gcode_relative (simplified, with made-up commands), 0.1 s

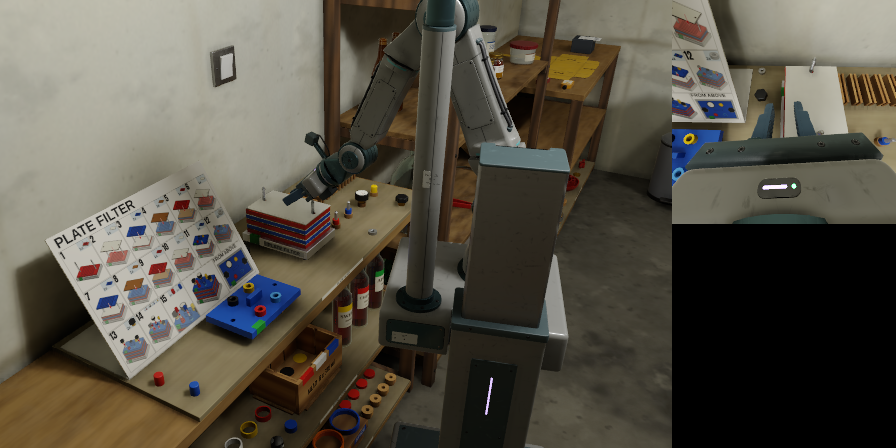R 187 487 179, 20 75 -63, 98 -21 6, 28. Base. Camera -1087 77 833, 85 20 -48, 23 -97 0

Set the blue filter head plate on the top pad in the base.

G91 G1 X-13.2 Y0.5 Z-1.3 A-2.8 B-1.2 C3.2 S27.9
